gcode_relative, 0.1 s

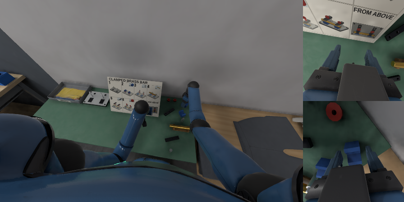R 651 -211 868, 0 0 -100, 81 -58 0, 61. L 458 102 963, 37 0 -93, 0 -100 0, 65. Base. Head 9 54. Camera 102 11 1621, 57 9 -81, 15 -99 0

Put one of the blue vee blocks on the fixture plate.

T1 G91 G1 X-0.9 Y-0.1 Z-1.1
